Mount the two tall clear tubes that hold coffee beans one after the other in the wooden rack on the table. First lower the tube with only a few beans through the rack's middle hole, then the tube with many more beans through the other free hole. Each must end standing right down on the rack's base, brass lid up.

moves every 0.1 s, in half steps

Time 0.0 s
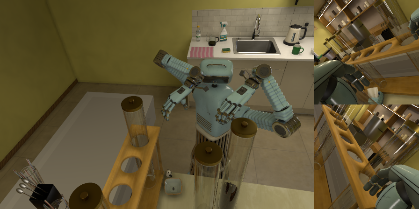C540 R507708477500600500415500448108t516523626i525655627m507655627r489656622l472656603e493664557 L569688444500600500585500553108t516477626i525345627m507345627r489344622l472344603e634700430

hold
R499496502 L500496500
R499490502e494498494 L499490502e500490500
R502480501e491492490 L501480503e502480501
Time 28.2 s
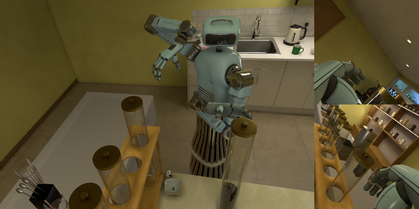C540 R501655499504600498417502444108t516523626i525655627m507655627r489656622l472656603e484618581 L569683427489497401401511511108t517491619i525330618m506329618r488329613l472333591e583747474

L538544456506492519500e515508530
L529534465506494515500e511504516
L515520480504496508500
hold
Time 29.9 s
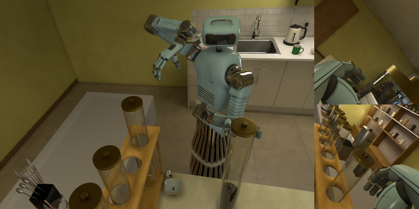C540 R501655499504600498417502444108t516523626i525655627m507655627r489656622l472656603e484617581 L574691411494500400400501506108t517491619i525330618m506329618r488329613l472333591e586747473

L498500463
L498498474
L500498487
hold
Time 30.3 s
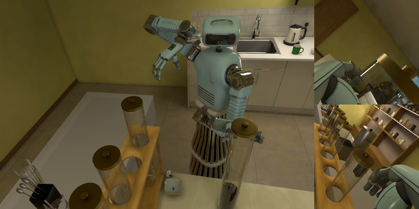C540 R500655499504600498417502444108t516523626i525655627m507655627r489656622l472656603e484617581 L574691405494500400400501506108t517491619i525330618m506329618r488329613l472333591e586746470

hold
Li500505504m500505504r500505504l500505505
hold
Li500505504m500506504r500505504l500505505
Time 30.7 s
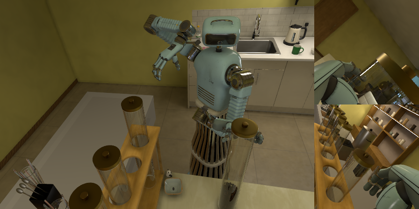C540 R500655499504600498417502444108t516523626i525655627m507655627r489656622l472656603e484617581 L574691405494500400400501506108t517491619i524334621m506333621r488333616l473340598e586746470

Li500506503m500506503r500505503l500506506
Li500506503m500506503r500505503l499505505
Li500505503m500505503r500505503l499504504
Li500504503m500505503r500505503l500504502
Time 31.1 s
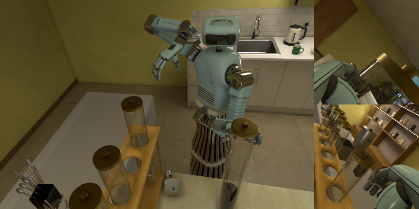C540 R501655499504600498417502444108t516523626i525655627m507655627r489656622l472656603e484617581 L574691405494500400400501506108t517491619i524340625m506340625r488339620l472347605e586746470

Li500505503m500505503r500505503l500505501
Li500505502m500505502r500505502l500504500
Li500505501m500505501r500505501l500504499
Li501505500m500505500r500505500l500504499
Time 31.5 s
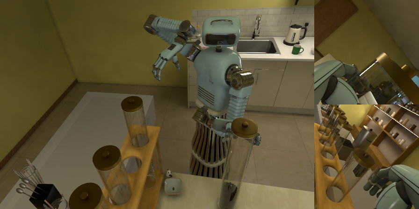C540 R500655499504600498417502444108t516523626i525655627m507655627r489656622l472656603e484617581 L574691405494500400400501506108t517491619i524347628m506347628r489345622l473353607e586746470

Li501505500m500505500r500505500l500504499
Li500504500m500505500r500505500l500505500
Li500505500m501505500r500505500l500505500
Li500505500m501505500r500505500l499500500
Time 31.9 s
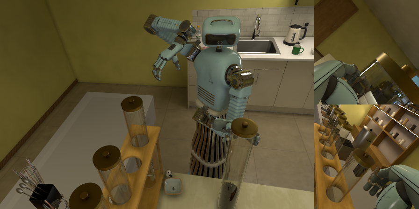C540 R500655499504600498417502444108t516523626i525655627m507655627r489656622l472656603e484617581 L574691405494500400400501506108t517491619i525353628m506353627r489352622l473359606e586746470

Li500505500m500505500r500505500l500499500
Li500505500m500505500r500505500
L500500500501500503500i500505500m500505500r500505500
Li500505500m500505500r500505500
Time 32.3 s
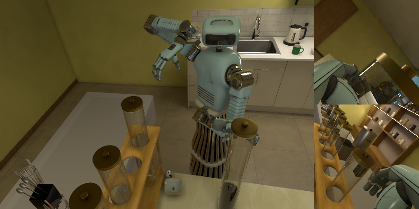C540 R501655499504600498417502444108t516523626i525655627m507655627r489656622l472656603e484617581 L574691405494500400400500506108t517491619i525359627m507359627r489359622l473358606e586746470

Lt500496502i500502501m500501500r500505500
L503500499t500489505i499507502m500503501r500502501l500501501
Lt499482507i499514502m500507500r500504501l500502501
Lt499482507i499516502m500509501
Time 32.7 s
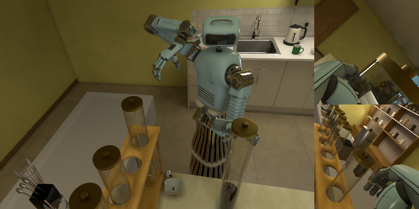C540 R501655499504600498417502444108t516523626i525655627m507655627r489656622l472656603e484617581 L574691405494500400400500506108t517486622i525360628m507359628r489359622l473358606e586746470

Li499517501m500510500
Ll500503501
Lr500506501
L500498500t499488503
L496488499500500500500
L491472497
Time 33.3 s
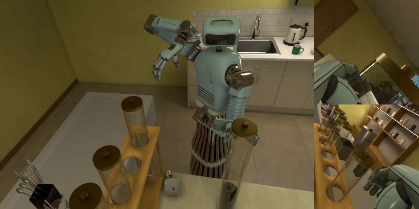C540 R501655499504600498417502444108t516523626i525655627m507655627r489656622l472656603e484617581 L574691405494501400400500506108t515484623i524360628m506359628r488359623l472359606e585746469

L487452496
L482436496e452476461
L476418496499502502500e438466452
L470408494500504500500t502488504i500517502m500510500l501504502e425456452
